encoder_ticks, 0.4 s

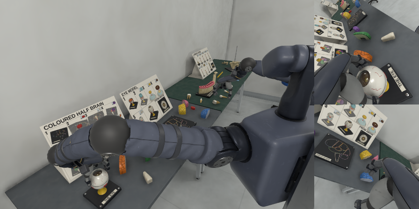R joints 97 40 -77 107 78 -75 39, 542 -86 263, 0 0 -100, 87 50 0, 69, tips 15 5 124, 24 88 125, 6 89 125, -10 40 66, -21 40 59. L joints 19 118 -69 81 -6 64 65, 266 630 110, 0 1 -100, -67 74 0, 72, tips 15 -3 124, 23 -90 125, 6 -90 125, -10 -42 56, -22 -42 51. Torso joints 618. Base. Camera -327 489 730, 86 -18 -47, -23 -97 -4
3153,2504,1168,3262,2932,1190,2489,69,15,5,124,24,88,125,6,89,125,-10,40,66,-21,40,59,2263,3396,1268,2972,1981,2771,2785,72,15,-3,124,23,-90,125,6,-90,125,-10,-42,56,-22,-42,51,618,0,0,2048

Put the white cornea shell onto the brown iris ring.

3153,2504,1168,3263,2932,1189,2490,69,15,4,124,24,88,125,6,90,125,-10,40,65,-21,40,59,2157,3256,1544,2817,1661,3111,2527,57,16,-17,124,23,-82,125,6,-83,125,-11,-43,56,-22,-42,51,618,0,0,2048
